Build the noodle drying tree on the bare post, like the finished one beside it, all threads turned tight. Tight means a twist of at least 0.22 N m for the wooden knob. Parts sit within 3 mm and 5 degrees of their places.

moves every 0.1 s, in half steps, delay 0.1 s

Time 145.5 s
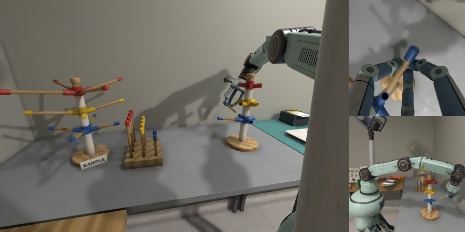C519 R581560464458591497588541523010t500483649i509506648m492507647e593486380

R505508482
hold
hold
hold
hold
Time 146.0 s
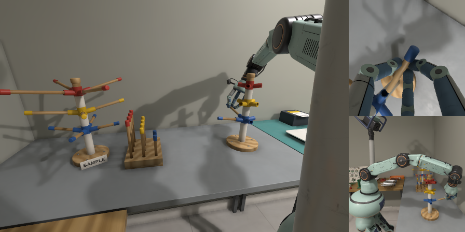C519 R582562461459591497589541521010t500483649i509506648m492507647e593483379

hold
R502504492498506500500
R505506484494512500500
R505504484
R503502488
R503502486
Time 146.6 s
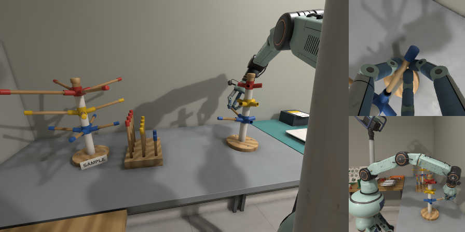C519 R583563458459591497590541515010t500483649i509506648m492507647e593479378

R503502482
R503502478
R503504472
R505504472
R505506474
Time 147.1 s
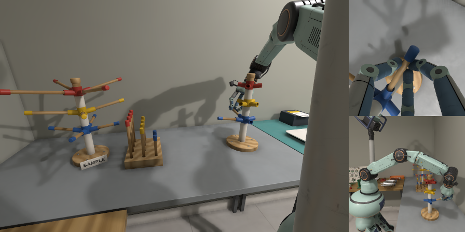C519 R584563452459591497590541515010t500483649i509506648m492507647e593472375

R505504486t500509496
Rt500510496
hold
R500500498
Rt500510495i499495498
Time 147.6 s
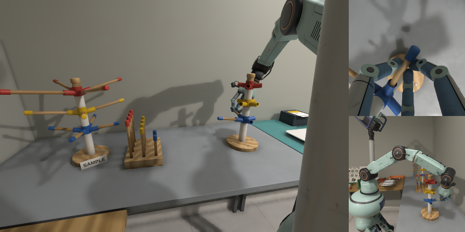C519 R584564450459591497590541515010t500483649i510506648m492507647e593470374

Rt500498499i501500500m499497500
Rm498496499
Rt500497499
Rt500497499m499496499
Rt500497499m499496500
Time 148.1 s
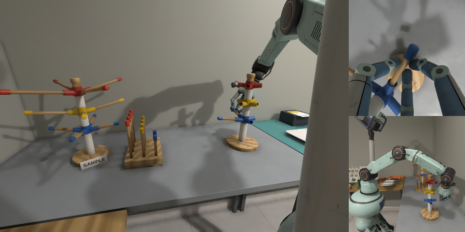C519 R584564450459591497590541515013t500478648i510506648m491504646e593470374

Rt500497499m500496500
Rt500497499m501497500
Rt500494500m502499500
Rt500493501m502501500
Rt500494501m501502500
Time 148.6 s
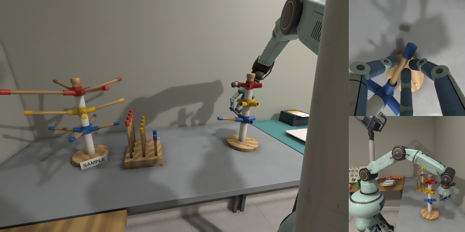C519 R584564450459591497590541515017t500471647i510506648m492504647e593470374

Rm500503500
Rt500498501m499503500
Rm499501500
Rt500501500m499499500
Rt500502499
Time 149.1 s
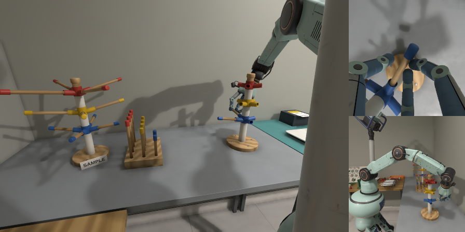C519 R584564450459591497590541515020t500468648i510506648m492506647e593470374

R504492500t500503499
R514478503500502500500t500502499m500499500
R520466505502500500500
R516460509504496500500t500501499
R495458516510488501500
